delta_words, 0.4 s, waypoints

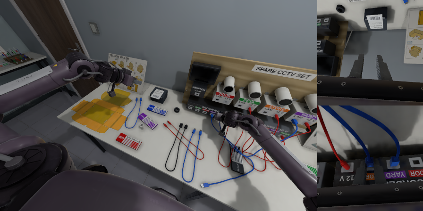R 420 588 439, 27 76 60, -91 0 41, 14. L -120 345 518, 50 62 61, -78 0 63, 25. Base. Head 24 46. Camera 658, 0 72 69, 100 0 0

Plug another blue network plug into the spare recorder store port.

R right 7 up 3 away 14 tipaway 1 tipright 1 close 14 L right 0 B500500500
